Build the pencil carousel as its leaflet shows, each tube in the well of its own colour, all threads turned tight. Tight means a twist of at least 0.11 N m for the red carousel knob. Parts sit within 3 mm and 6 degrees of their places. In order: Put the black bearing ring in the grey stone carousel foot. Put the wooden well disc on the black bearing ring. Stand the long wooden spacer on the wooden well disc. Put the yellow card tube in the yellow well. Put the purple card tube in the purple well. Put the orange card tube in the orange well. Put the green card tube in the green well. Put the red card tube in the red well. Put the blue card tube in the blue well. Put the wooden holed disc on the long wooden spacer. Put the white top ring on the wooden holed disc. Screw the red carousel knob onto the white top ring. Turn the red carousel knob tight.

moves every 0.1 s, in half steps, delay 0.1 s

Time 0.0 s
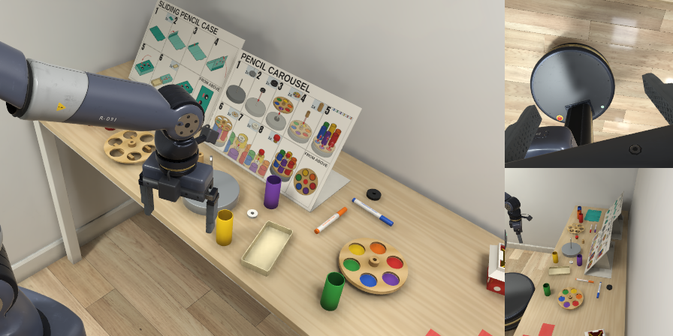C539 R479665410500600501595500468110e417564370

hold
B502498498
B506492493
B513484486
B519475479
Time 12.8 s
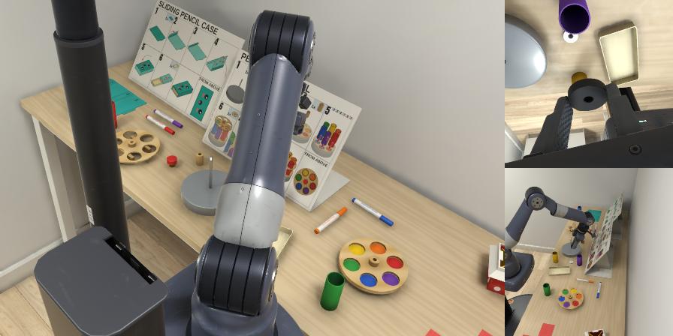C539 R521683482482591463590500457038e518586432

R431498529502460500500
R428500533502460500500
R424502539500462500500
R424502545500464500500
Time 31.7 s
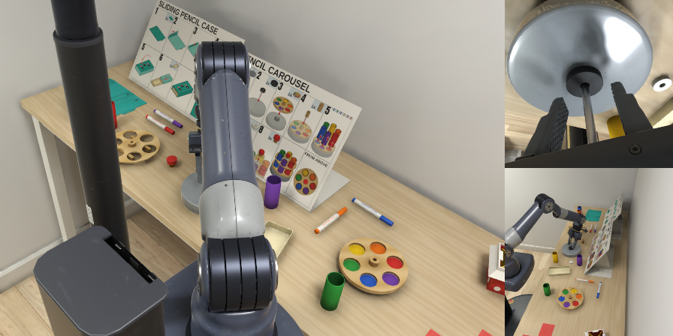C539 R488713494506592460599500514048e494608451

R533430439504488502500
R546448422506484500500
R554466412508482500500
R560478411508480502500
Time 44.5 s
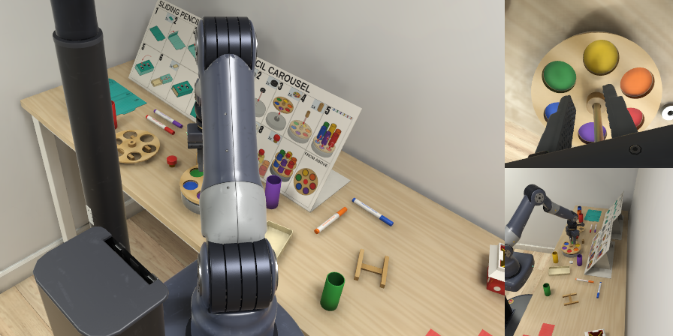C539 R486708503499600500599501513032e495593440

R472512597
R476514591
R481514565
R488512542
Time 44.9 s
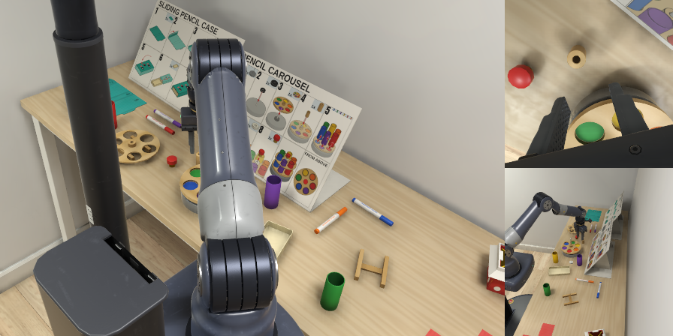C539 R480710523500600499599500513044e492609451

R495506520
hold
R500498498
hold
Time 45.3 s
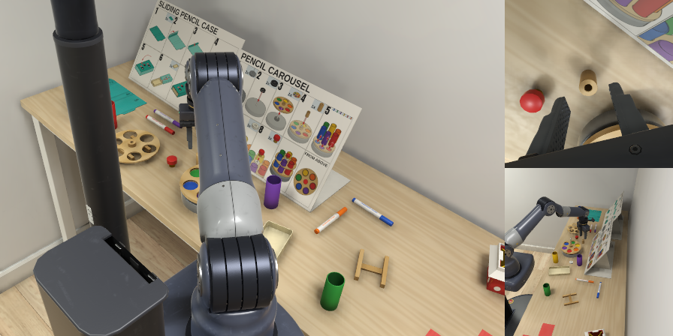C539 R478712529500600500599500513044e491615454

R500500498
R500510498
R498524498
R498536498
R500540498500498498500
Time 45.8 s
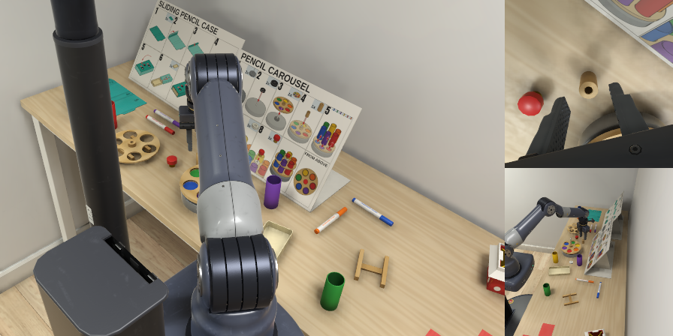C539 R478715529500600500599500513044e491617455

R500534498
R500524498
R500512498
hold
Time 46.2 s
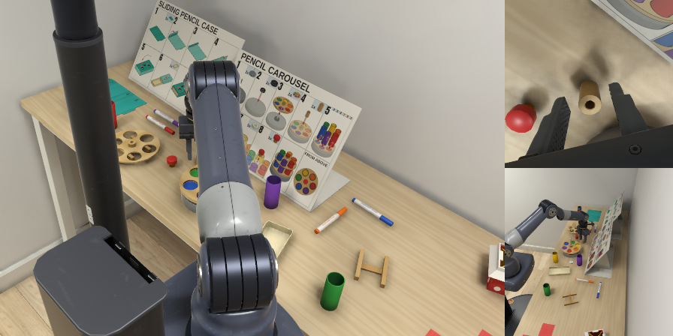C539 R478723529500600500599500514044e490621457

R500498498
R500498498502500500472
hold
hold
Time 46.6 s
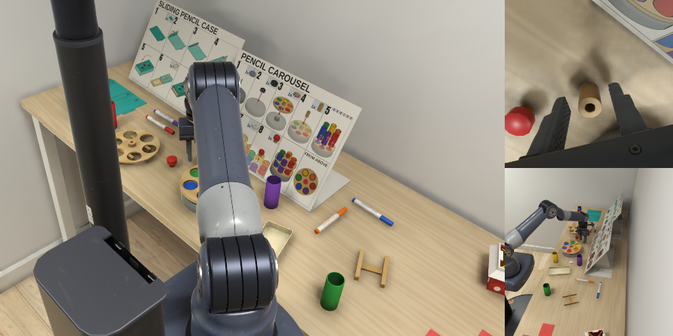C539 R478723529500600500599500514039e490621457

hold
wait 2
R502498498500500500493
R502498498500500500504
hold
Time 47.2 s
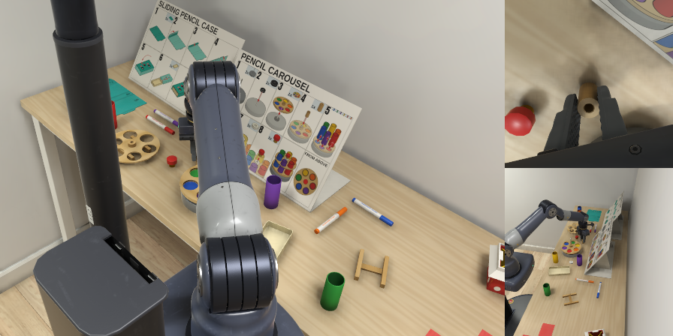C539 R478723529500600501599500514021e490621457

hold
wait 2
R500482498
R500464496
R503440484
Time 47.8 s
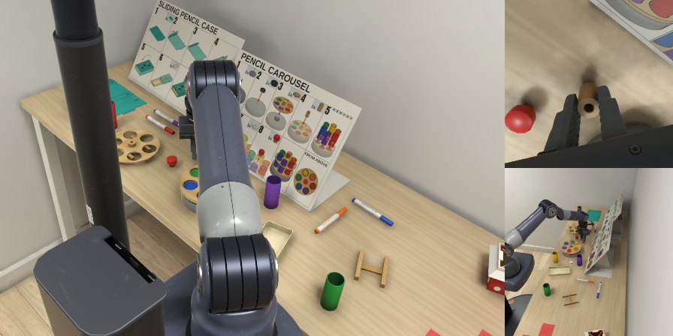C539 R478720529500600501599500514021e490619456

R507424470
R514414455
R519420443
R519424437
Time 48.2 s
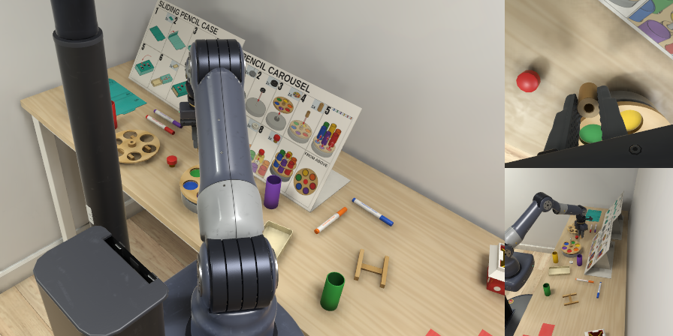C539 R480705522500600501599500514021e492607450

R521428431498502500500
R521434429
R521440431
R519456439
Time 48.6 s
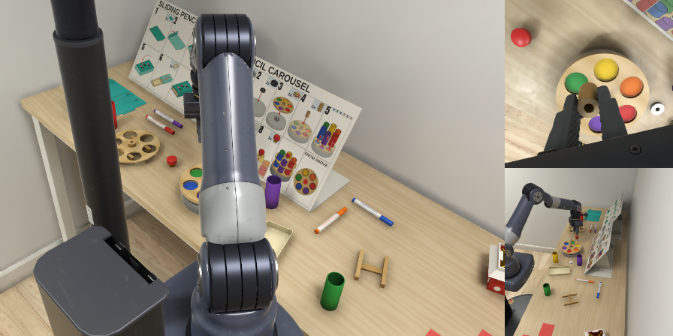C539 R484690508500600501599500514021e495590437

R516474449
R509494468
R505508486500500498500
R502510494
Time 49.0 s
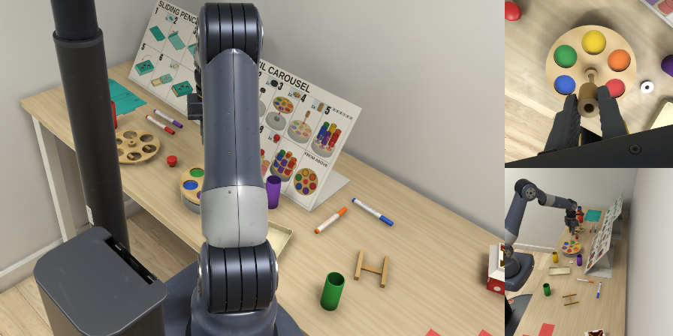C539 R487686499501600500599499513021e497582428

R500504496
hold
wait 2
R502500494
R502500490
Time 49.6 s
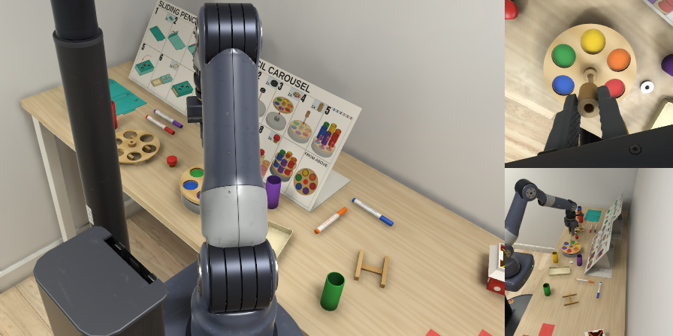C539 R487687499501600500599499513021e497582428

R502500490
R502502490
R502502490
R502502490
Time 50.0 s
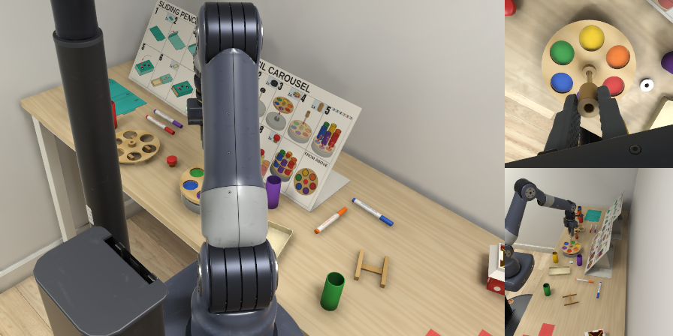C539 R487688497501600500599499513021e497581427

R500506492500500502500
R500508496
R500508498
R500508498
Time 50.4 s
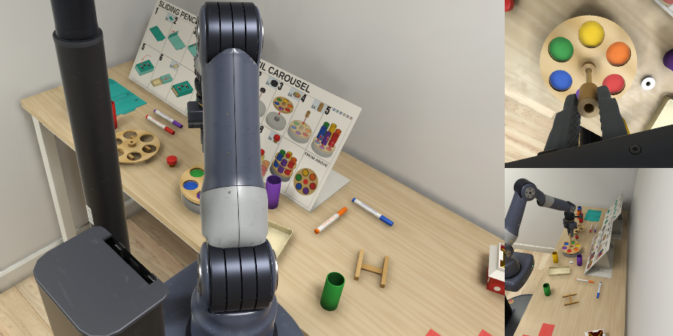C539 R488689496500600500599500513021e497581427

hold
hold
hold
R502514498
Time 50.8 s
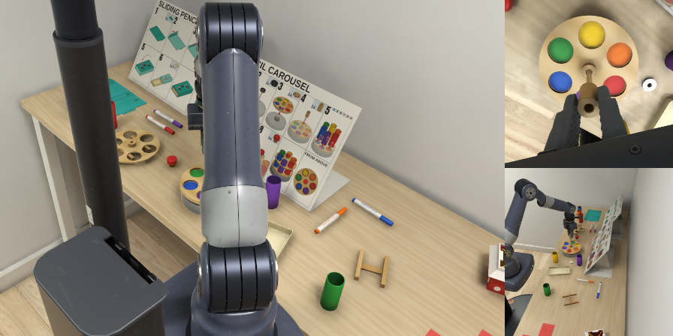C539 R487690496500600500599500513021e497582428

R502534498
R500550498
R500554498
R500550498
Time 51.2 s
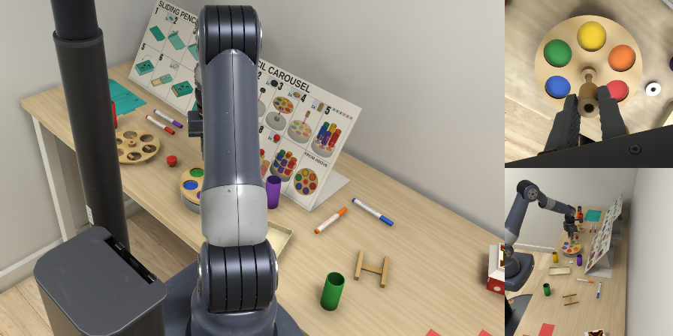C539 R488699496501600500599499513021e496585433

R500540498
R500526500
R500516498
R500506498
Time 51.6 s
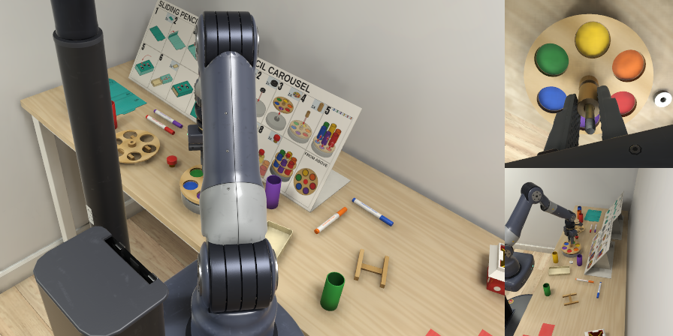C539 R488706496501600500599499513021e496588436

hold
hold
R500498498500498500510
R500498498500498500509
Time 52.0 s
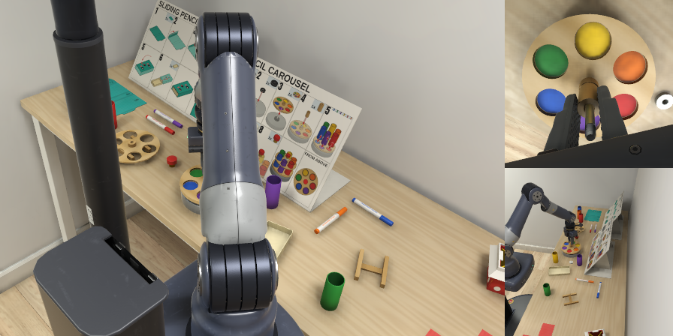C539 R488707496501600500599499513021e496589436

R500498498500500500500
hold
hold
hold
R502482498
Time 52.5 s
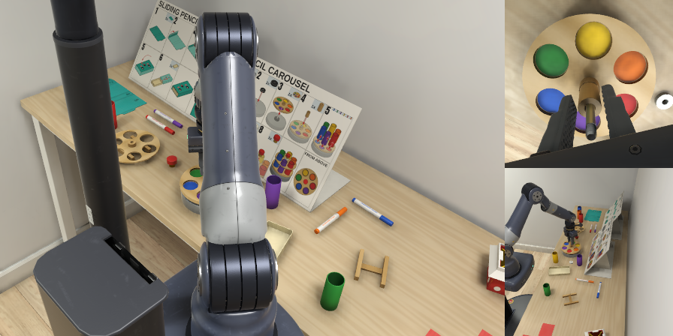C539 R487707496501600500599499514030e496589436

R502462496
R503436488
R507420474
R514422451
